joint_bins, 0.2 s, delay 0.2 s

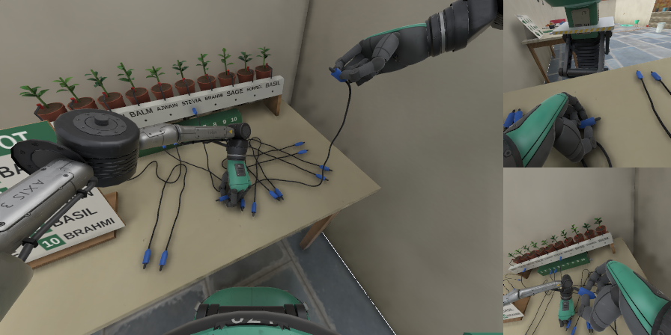R joints 95 73 -71 106 -61 59 -133, 497 -170 340, -23 78 -58, 97 12 -22, 3, tips 18 33 107, 19 56 109, 7 46 63, -10 44 55, -22 42 51. L joints 88 8 -116 54 -52 100 80, 414 89 -3, -24 44 -87, 88 48 0, 4, tips 18 -34 107, 18 -62 108, 6 -43 74, -10 -40 66, -21 -39 60. Torso joints 245. Base. Head 0 43. Camera 135 0 492, 64 0 -77, 0 -100 0

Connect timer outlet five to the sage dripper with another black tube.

128 128 128 128 128 128 128 0 128 128 128 128 128 128 128 128 128 128 128 128 128 128 128 128 128 128 128 128 128 128 0 129 120 125 130 135 125 128 128 126 128 128 126 128 128 126 128 128 128 128 128 128
